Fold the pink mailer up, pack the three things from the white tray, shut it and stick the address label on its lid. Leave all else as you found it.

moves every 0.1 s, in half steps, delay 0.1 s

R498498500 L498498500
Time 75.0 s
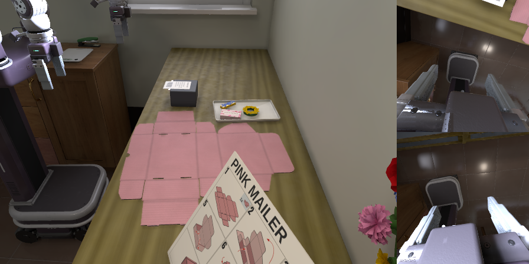C535 R385594458499600500501500400094e339487474 L422585543499600500501500400094e365494561

R498492500 L498492500
R498478502e498482500 L498478500e498482500
R496464503e498466500 L496462503e500464500
R496454501e500456500 L496454503e500456500
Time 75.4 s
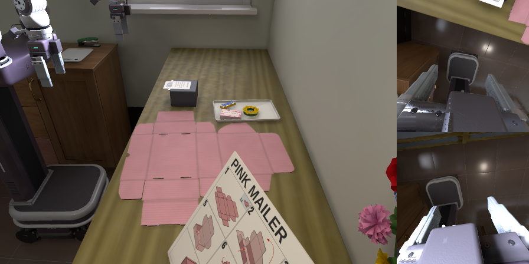C535 R385591458499600500501500400094e338485474 L422582543499600500501500400094e364493561

R498454500e500456500 L496456503e500458500
R498462502e504460499 L498464500e502462500
R498478502e506472497 L500478500e504472499
R498492500 L498492500
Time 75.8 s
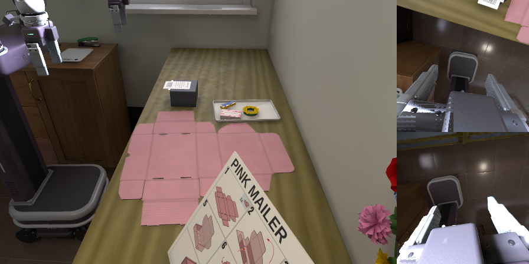C535 R385582458499600500501500400094e339476474 L422573543499600500501500400094e364483561

hold
hold
hold
hold
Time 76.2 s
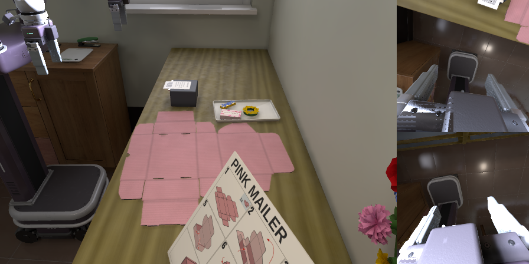C535 R385582458499600500501500400094e339475474 L422573543499600500501500400094e365482561

B501498500
B503491499
B506481498
B510471496
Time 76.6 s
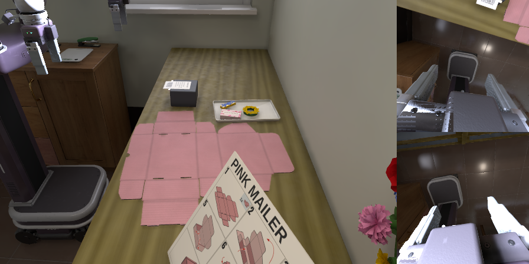C535 R386581456499600500501500400094e340475472 L423573542499600500501500400094e365482559

B513462495
B516455495
B518448494
B519444493
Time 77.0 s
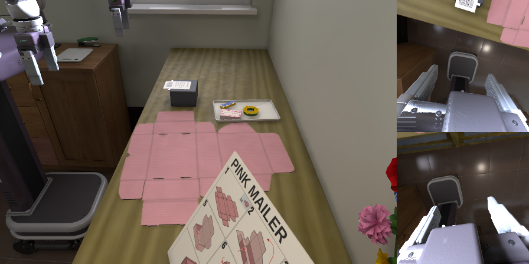C535 R391582437499600500500500400094e345475456 L429573521499600500499500400094e371482542

B521440492
B521438492
B521438493
B521439493
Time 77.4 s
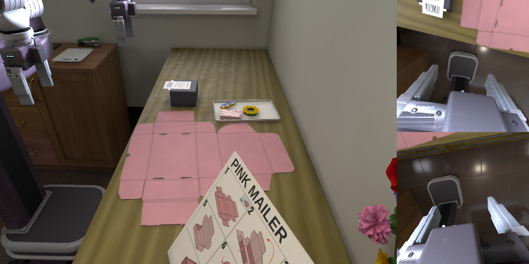C535 R398581412499600500498500400094e352475429 L438573495499600500497500400094e381482515

B520441493
B518447493
B516453494
B514460495
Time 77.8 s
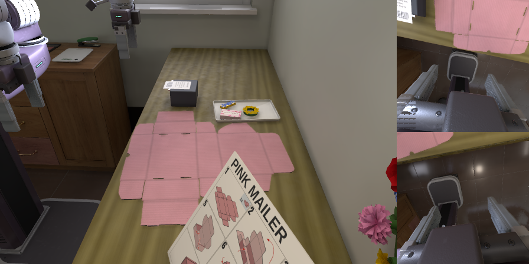C535 R405582380499600501495501400094e359475402 L447573463499600501495501400094e390482487

B511468496
B508477497
B505487499
hold
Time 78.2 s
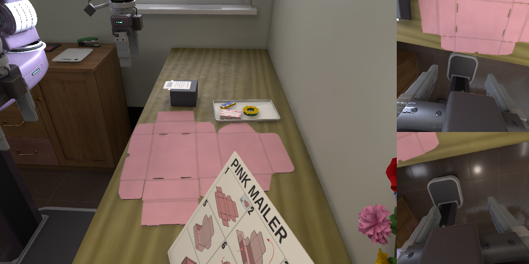C535 R408582367499600501494501400094e362474387 L451573449499600501494501400094e394482472

hold
hold
hold
hold
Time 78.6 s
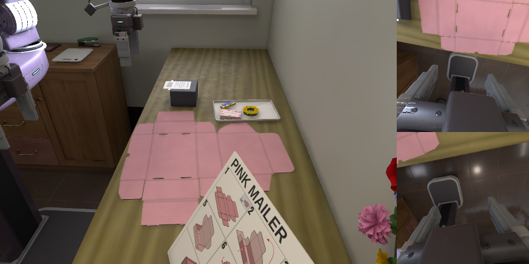C535 R408581368499600500494500400094e363474386 L451573450499600500494500400094e395482471

hold
hold
hold
R538522515499494494460 L520536518499526494460
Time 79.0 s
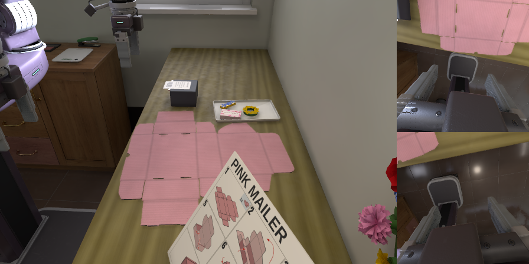C535 R408582367499600500494500400094e363475386 L451573449499600501494500400094e395482471

R579546526496488491460e577522488 L545576531498552490460
R597556533496486489460e589530494 L557590537499560488460
R597554533498488488460e584536499 L557590539501562485460
R595554533499492486460e582542501 L553588540503564483460
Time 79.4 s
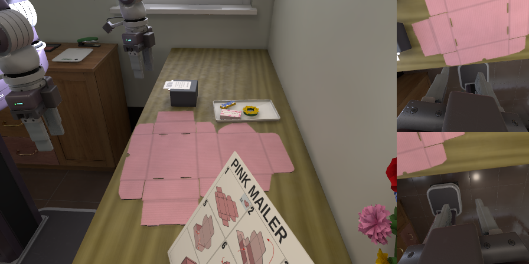C535 R424592372505600498502498400034e376479384 L460589455505600499459501409038e403487471

R591552532499494486481 L549586539505562483478
R591552532499494486500 L551586538507564484500
R592552532501496485500 L553588538511564483500
R594552531501498485500 L553588536513562483500
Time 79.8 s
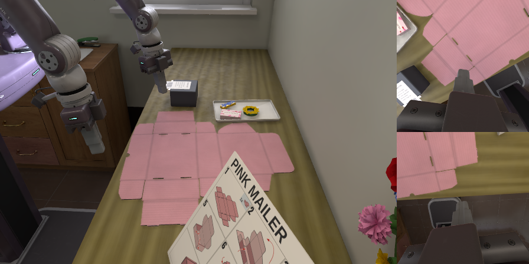C535 R445604379514599498507497400000e394489385 L472608463515599497421510439000e414500474

R594554531501498485500 L553590536513564483500
R592552532501500485500 L553586538515564483500
R594552531501500485500 L549582537517560482500
R594552531503500485500 L527548523512536487500
